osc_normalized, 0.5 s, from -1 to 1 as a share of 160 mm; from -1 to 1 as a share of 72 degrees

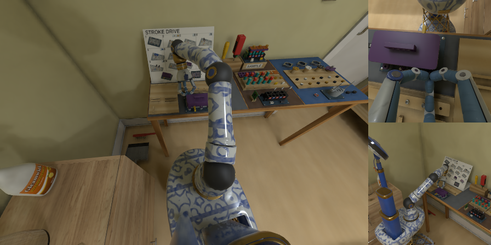R 525 -22 26, -52 -8 -85, 44 83 -35, 3, tips 0 -10 133, 8 5 133, -8 5 132. Base. Head -14 57. Camera 8 134 562, 52 -13 -84, -25 -97 0

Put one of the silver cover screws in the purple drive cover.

[-0.014, -0.002, -0.022, 0.000, 0.000, 0.000, 1.00, 0.000, 0.000, 0.000, 0.000, 0.000, 0.000, 0.000, 0.000, 0.000, 0.000, 0.000, 0.000, 0.000, 0.000]
